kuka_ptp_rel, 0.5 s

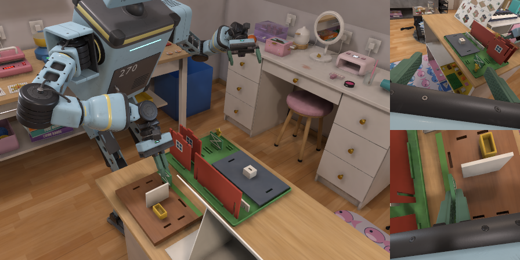R joints 118 56 -111 126 -140 74 98, 510 -277 837, 56 -15 -82, -26 -96 0, 5. L joints 19 49 31 131 -82 62 -31, 443 320 1022, 65 -69 -31, -75 -66 -9, 110. Torso joints 387. Base. Camera 1041 -848 1551, -48 66 -57, 79 61 4

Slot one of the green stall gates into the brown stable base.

R: PTP_REL {A1 -0.63, A2 -1.03, A3 -0.15, A4 -1.12, A5 -0.42, A6 0.19, A7 0.00}
R: GRIP(0.0)
L: PTP_REL {A1 0.04, A2 0.02, A3 -0.07, A4 -0.07, A5 0.00, A6 -0.01, A7 -0.03}
